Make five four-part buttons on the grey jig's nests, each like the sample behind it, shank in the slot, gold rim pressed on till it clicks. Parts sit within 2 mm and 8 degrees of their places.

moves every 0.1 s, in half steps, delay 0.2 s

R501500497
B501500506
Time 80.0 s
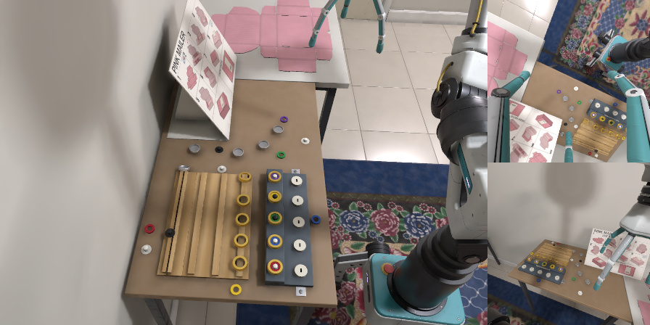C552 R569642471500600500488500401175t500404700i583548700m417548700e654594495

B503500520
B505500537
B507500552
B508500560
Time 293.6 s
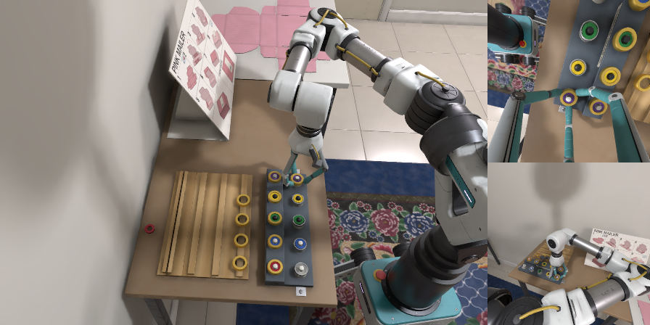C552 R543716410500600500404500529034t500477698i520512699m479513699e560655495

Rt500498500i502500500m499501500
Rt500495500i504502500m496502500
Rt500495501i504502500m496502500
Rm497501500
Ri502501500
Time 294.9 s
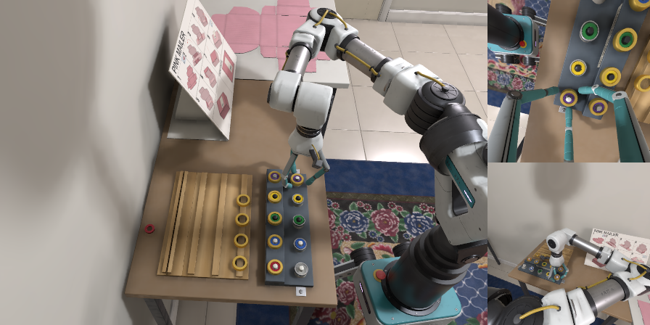C552 R543716409500600500404500529047t500470699i526515699m474515699e560654495

R406458456500484500500
R370474441500478500500
R353488435500474500500
R358498436501476502500
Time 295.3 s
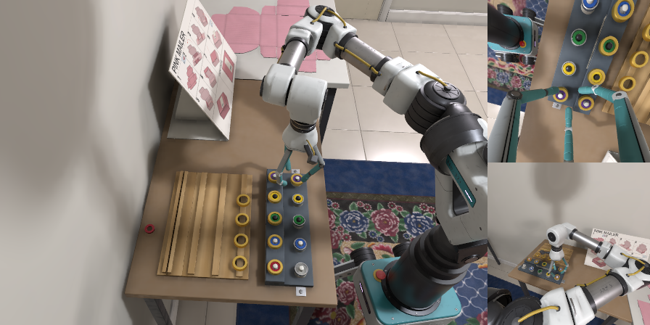C552 R533709405500600500403500523047t500470699i526515699m474515699e552651489

R372506442501478502500e440494429
R406516456501484502500e458496448
R438522471e475502468
R470520486
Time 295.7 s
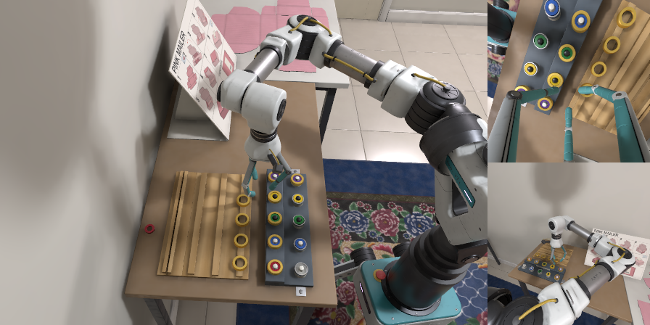C552 R511709396501600500401501510047t500470699i526515699m474515699e541651476

hold
R497506497
hold
hold
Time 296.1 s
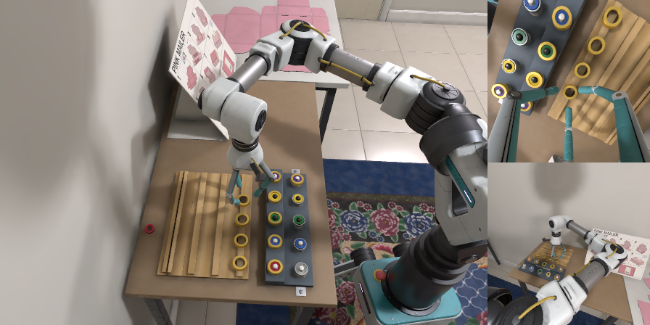C552 R505711394501600500400501507047t500470699i526515699m474515699e540651474

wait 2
R501512497t500502500i497498500m504498500
R501522497t500507499i492495498m509495498
R503532497t500500501i500500501m500500501
R503532497t500498501i503502501m497502501
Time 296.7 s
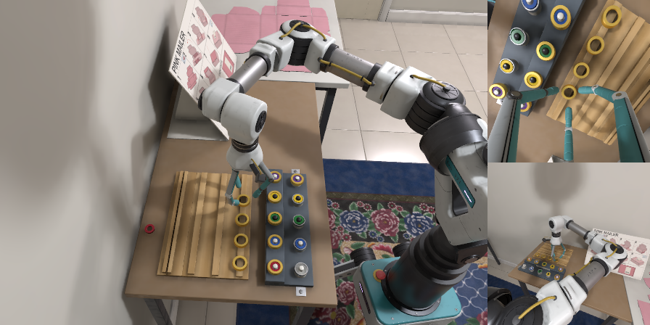C552 R505712393500600500400500508043t500471699i524514699m476514699e540652474

R503528497m495503501
R501520497
R502514499
hold
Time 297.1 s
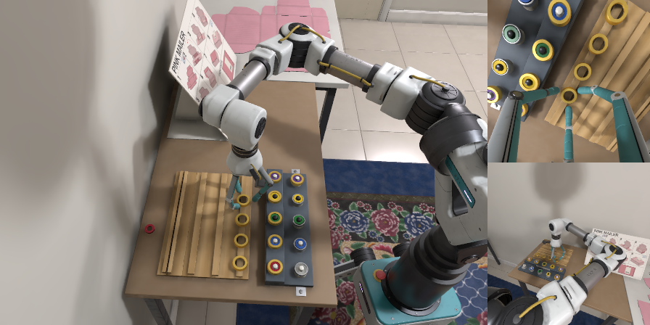C552 R505717393501600500400501508045t500471700i525515700m475515700e540654474

hold
Rt500504500i497498500m503498500
R501500497t500506500i493496500m507496500
Rt500506500i495497500m509495500
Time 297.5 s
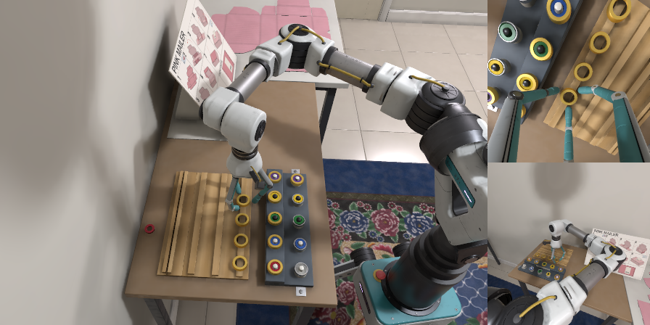C552 R505718393500600500400500508045t500471700i525515700m475515700e540655474

Rt500506500i495497500m505497500
Rt500506498i493496498m506496498
Rt500517494i478487492m520488492
Rt500527489i466480484m533480484
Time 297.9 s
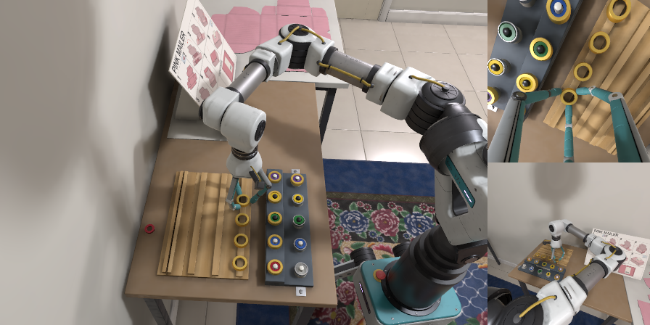C552 R505718393500600500400500508034t500477700i521512700m480512700e540654474

Rt500529488i463479482m537478482
Ri463479482m537477481
Rt500528490i463478482m537476481
Rm537475481
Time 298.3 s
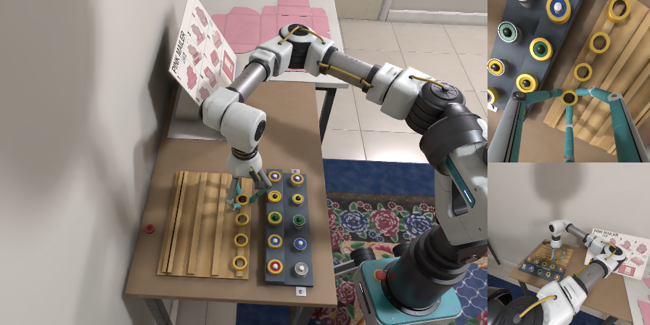C552 R505718393500600500400500508030t500480698i519511699m481513699e540654474

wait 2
R502496499
R504490499t500527490i462479482m536475481
R508472498
R518458498
